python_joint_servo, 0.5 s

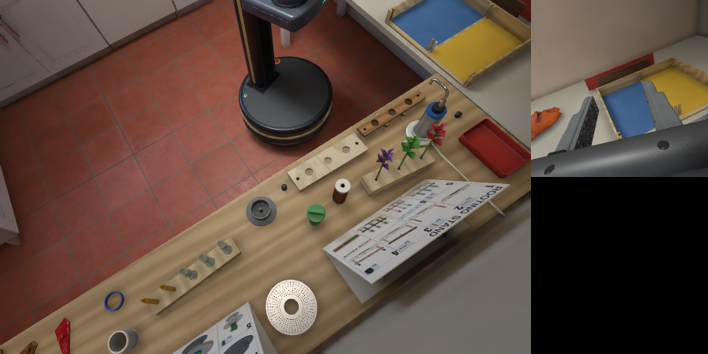R joints 43 10 126 80 86 42, 375 7 1151, 60 78 -17, 79 -61 4, 52. Torso joints 530. Base. Camera 789 -981 1815, -31 26 -91, 79 60 -10
arm.servo_j([0.747, 0.169, 2.196, 1.390, 1.509, 0.737])
arm.gripper.move(0.052)
torso.move(0.530)
base.move(0.000, 0.000, 0.000)

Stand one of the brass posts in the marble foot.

arm.servo_j([0.968, 0.331, 2.028, 1.335, 1.425, 0.763])
arm.gripper.move(0.038)
